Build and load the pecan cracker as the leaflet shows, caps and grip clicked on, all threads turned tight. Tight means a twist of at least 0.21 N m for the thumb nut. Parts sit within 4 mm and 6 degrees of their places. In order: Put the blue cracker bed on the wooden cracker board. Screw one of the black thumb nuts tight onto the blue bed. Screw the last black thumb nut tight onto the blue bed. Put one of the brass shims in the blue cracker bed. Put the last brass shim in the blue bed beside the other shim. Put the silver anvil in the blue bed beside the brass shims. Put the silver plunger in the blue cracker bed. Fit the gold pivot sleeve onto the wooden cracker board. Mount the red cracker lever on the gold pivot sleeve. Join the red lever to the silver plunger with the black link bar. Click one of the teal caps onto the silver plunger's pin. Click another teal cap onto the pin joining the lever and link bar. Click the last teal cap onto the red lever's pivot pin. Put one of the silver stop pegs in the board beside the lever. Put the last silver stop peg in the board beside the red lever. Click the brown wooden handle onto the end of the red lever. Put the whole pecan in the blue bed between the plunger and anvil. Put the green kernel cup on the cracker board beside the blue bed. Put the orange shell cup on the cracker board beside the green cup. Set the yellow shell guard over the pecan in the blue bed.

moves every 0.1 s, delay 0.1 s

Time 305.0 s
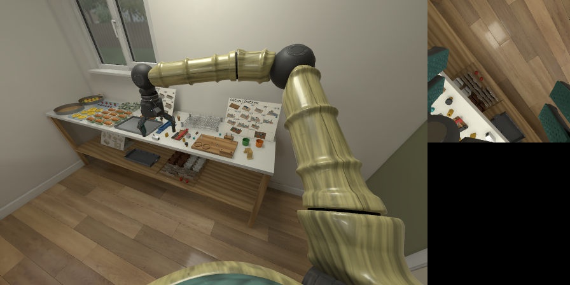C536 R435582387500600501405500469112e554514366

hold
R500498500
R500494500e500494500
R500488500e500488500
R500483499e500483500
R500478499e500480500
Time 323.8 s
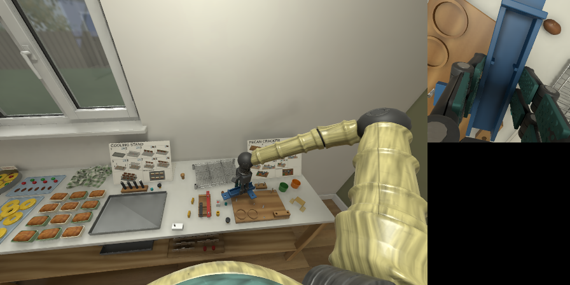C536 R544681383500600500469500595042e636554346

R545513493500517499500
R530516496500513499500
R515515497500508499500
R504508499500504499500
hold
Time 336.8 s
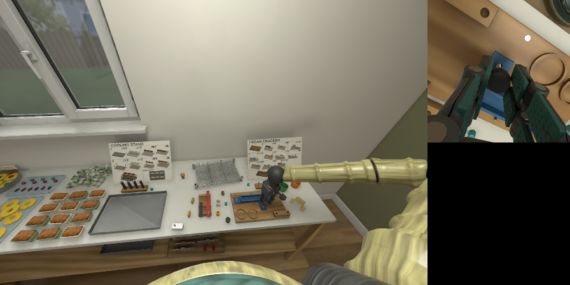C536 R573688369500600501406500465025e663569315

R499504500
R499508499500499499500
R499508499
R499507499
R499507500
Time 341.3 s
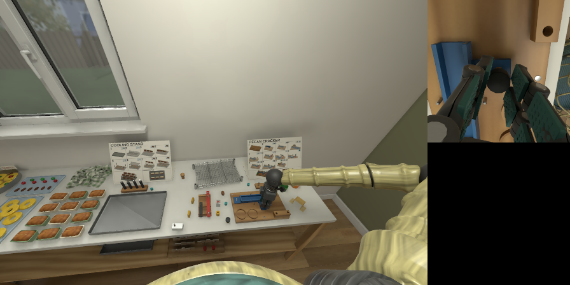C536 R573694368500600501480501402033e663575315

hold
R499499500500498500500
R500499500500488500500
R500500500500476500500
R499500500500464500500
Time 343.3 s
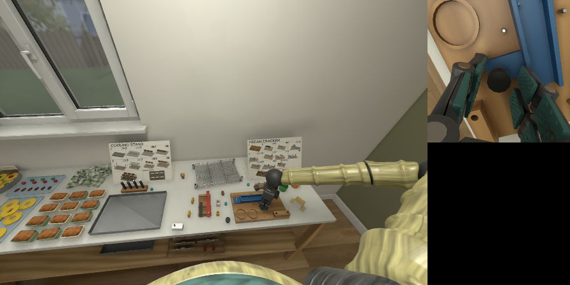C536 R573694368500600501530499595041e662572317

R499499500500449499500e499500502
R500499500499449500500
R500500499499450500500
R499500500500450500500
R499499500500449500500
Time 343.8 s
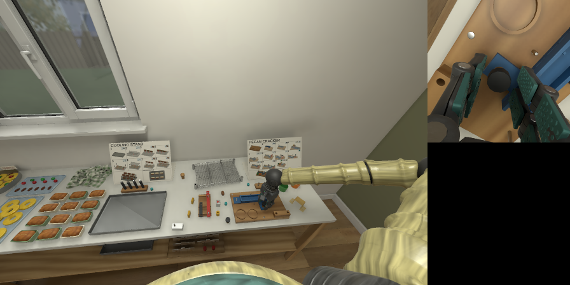C536 R573694368501600501447500585041e661572317

R499499500500449500500
R499499500500450500500
R500500499500450500500e499499501
R499499500500449500500
R499499499500449500500
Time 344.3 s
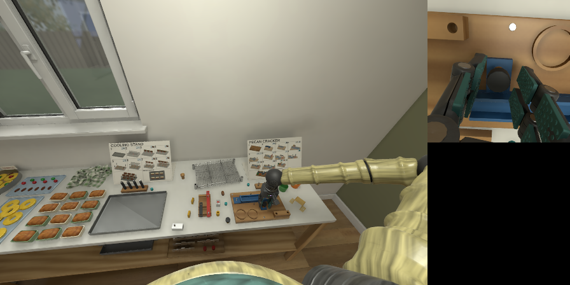C536 R573694368500600501400500504041e661570318

R499499500500450500500
R500500499500454499500e499497502
R500499500500461500500
R499499500500474500500
R499499500500489500500
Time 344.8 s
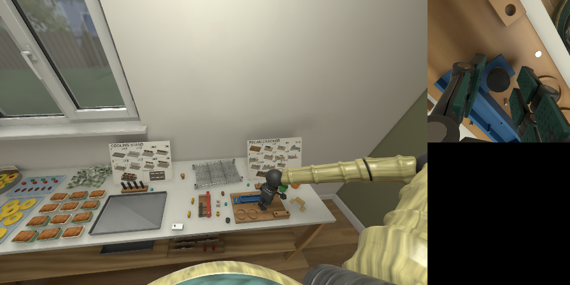C536 R573694369500600501432501426041e660568320

hold
hold
R500500500500500500476
hold
hold
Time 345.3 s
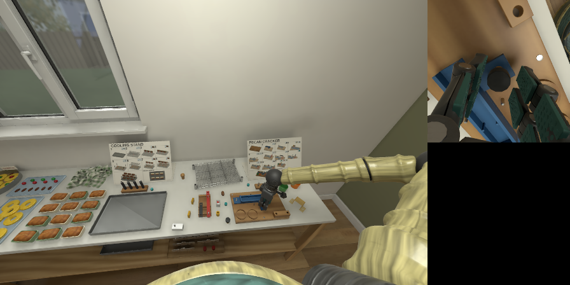C536 R573694369500600501434500425025e660568320

hold
hold
hold
R499499499500507500500
R499499499500520500500
R499499499500533500500
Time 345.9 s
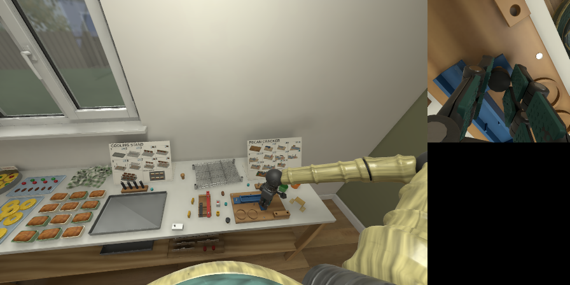C536 R573694368500600501428500431024e660568319

R499499499500544500500e501504498
R499499499500549500500
R499499499500550500500e502505497
R499499499500551500500
R499499499500551500500
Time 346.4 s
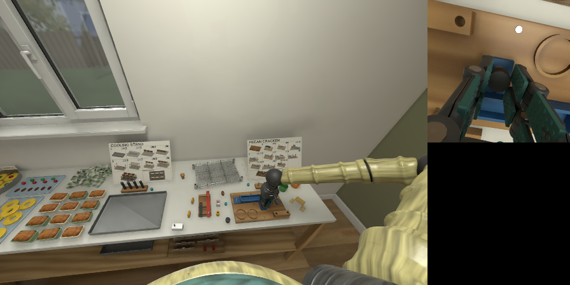C536 R573694368500600501400500509024e661569318

R499499499500551500500
R499499499500551500500e501506498
R499499500500550500500
R499499500500550500500
R499499500500551500500
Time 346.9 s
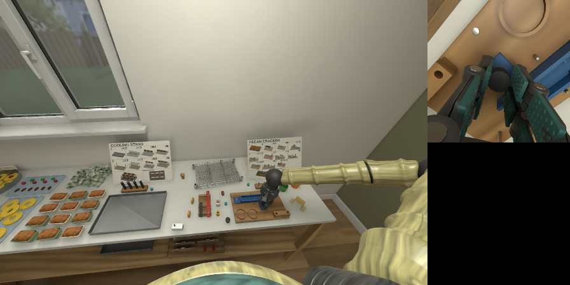C536 R573693368500600501451500587024e661571317

R499499500500551500500
R499499500500550500500
R499499500500550500500
R499499500500551500500e502504498
R499499500500551500500
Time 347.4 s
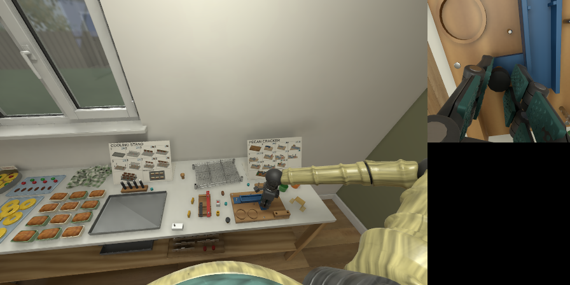C536 R573694368501600500544500590024e662572317

R499499500500551500500
R499499500500551500500
R499499500501551500500
R499499500501550500500
R499499500500550500500
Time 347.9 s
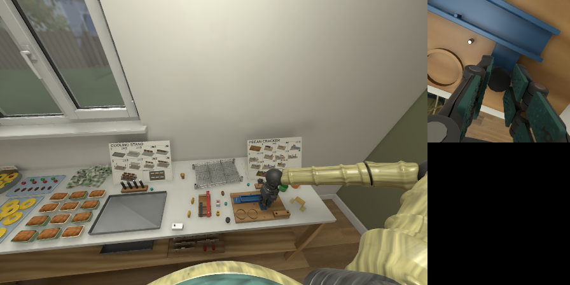C536 R573694368500600500599500514024e662573316

R499499500500551500500e502504498
R499499500501551500500
R499499500501551500500
R500499500500550499500
R500499500500550500500
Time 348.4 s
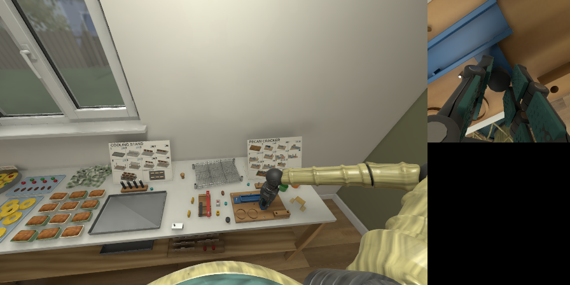C536 R573693368500600500568500427024e663574315

R500499500500551500500
R500499500500549499500
R500499500500541499500
R500499500500530500500
R500499500500516500500
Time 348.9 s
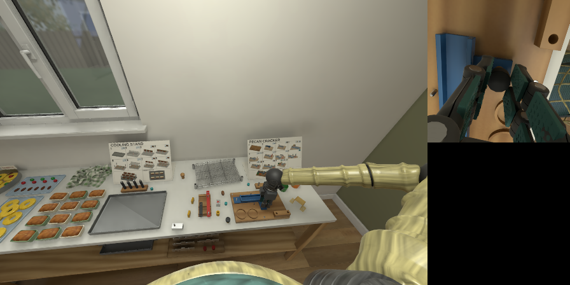C536 R573693368500600500489500401024e663575315

hold
hold
R500499500500500499517
hold
hold
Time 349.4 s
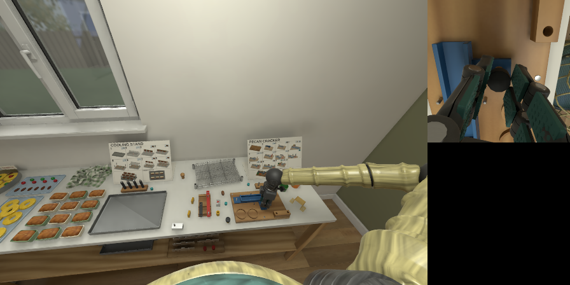C536 R573693369500600500480500402033e663575315

hold
R499500499500499500500
R499500499500490500500
R499499499500477500500
R499499500500464500500
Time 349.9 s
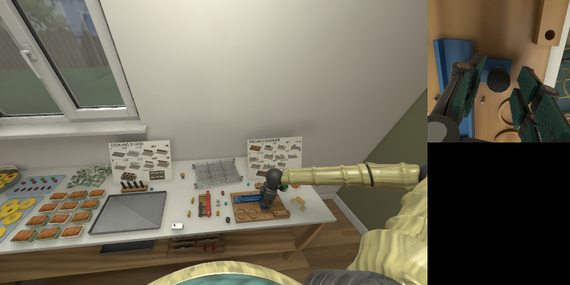C536 R573693368500600500491500400042e663575315

R499499500500455500500
R500500500500451500500
R500500499500450500500
R499499500500449500500
R499500500500449500500
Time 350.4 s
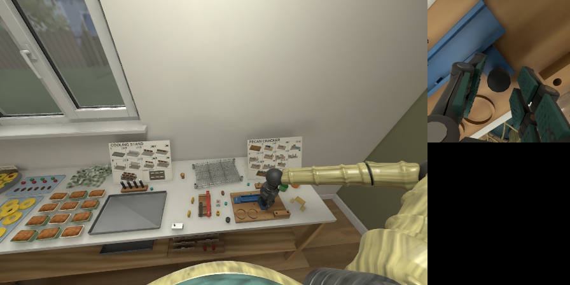C536 R573693368500600500578500437042e662573316

R500500500500450500500
R500499499499450500500
R499499499499449500500
R499499500500450500500
R500500500500450500500
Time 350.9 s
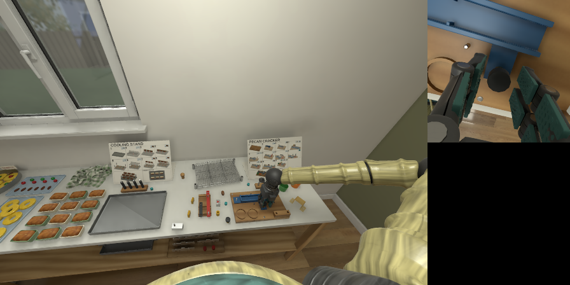C536 R573693369500600500598500519042e662572317

R499500500500449500500
R499500500500449500500
R499499499500450500500
R500499499500450500500
R500499500500450500500e504510495
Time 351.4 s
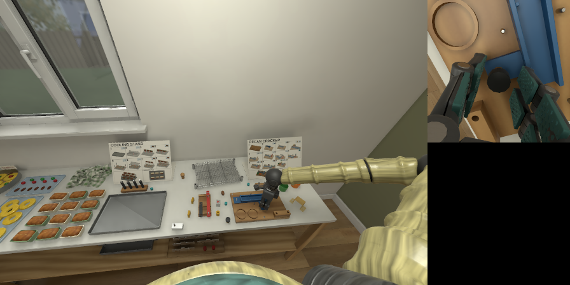C536 R573693368500600501532499595042e661569319

R500500500499449500500
R500501499499448500500
R499499500500449500500
R499499500500449500500
R499499499500449500500e500500500
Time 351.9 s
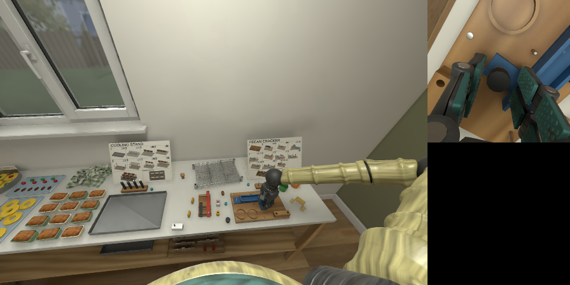C536 R573694368500600500448500585042e661571318

R499499500500450500500
R500500500500450500500
R499500500500449500500
R499500499500449500500
R499499500500450500500
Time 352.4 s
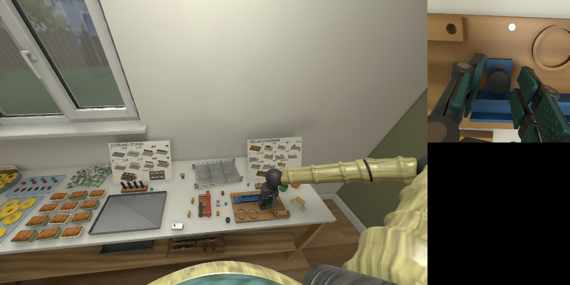C536 R573693368500600501400500505042e661570319

R500499499500450500500
R500499500500453500500e498498502
R500500500500460500500
R499500500500472500500
R499500499500487500500
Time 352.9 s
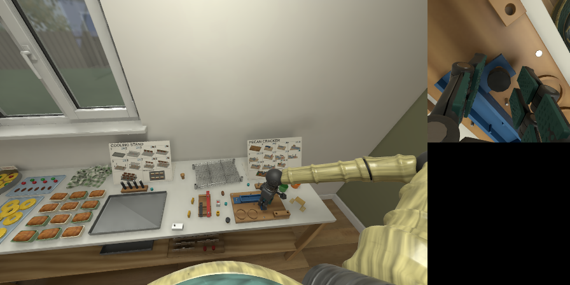C536 R573694368500600501432500426042e660567320

hold
hold
R499499500500501500475
hold
hold
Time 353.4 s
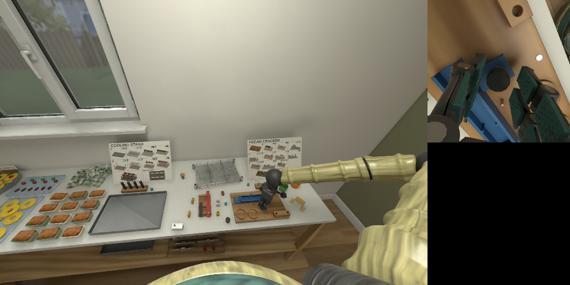C536 R573694368500600501434500425035e660567320

hold
hold
hold
R499500499500506500500
R499500499500519500500
R499500499500532500500
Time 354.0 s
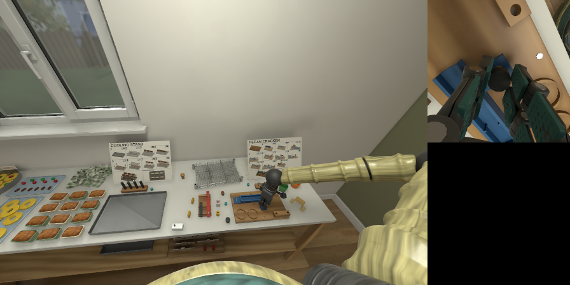C536 R573694369500600501425500434025e660567320

R499500499500543500500e502507497
R499500499500549500500
R499500499500551500500
R499500499500551500500
R499500499500551500500
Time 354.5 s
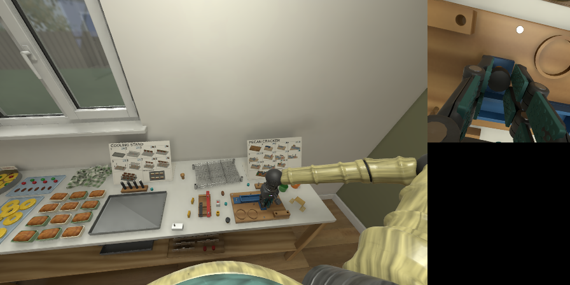C536 R573694369500600501401500517025e661570318

R499500499500551500500
R499500499500552500500e501506498
R499500499500552500500
R499500499500551500500
R498500499500551500500
